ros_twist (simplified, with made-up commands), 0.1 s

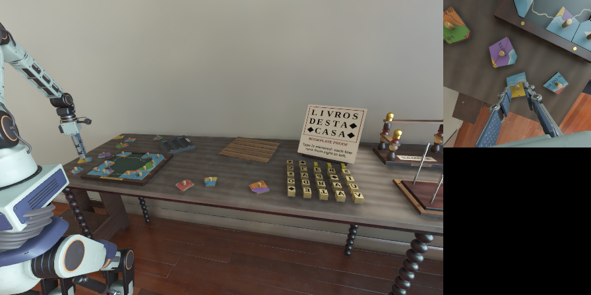R 497 73 48, 0 0 -100, -95 -32 0, 33. Base. Camera -556 -602 488, 91 -5 -42, -9 -99 -7

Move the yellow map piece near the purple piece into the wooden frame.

twist: {linear: {x: -0.002, y: 0.000, z: -0.043}, angular: {x: 0.00, y: 0.00, z: 0.00}}
gripper: {position: 0.030}
cmd_vel: {linear: {x: 0.000, y: 0.000}, angular: {z: 0.00}}
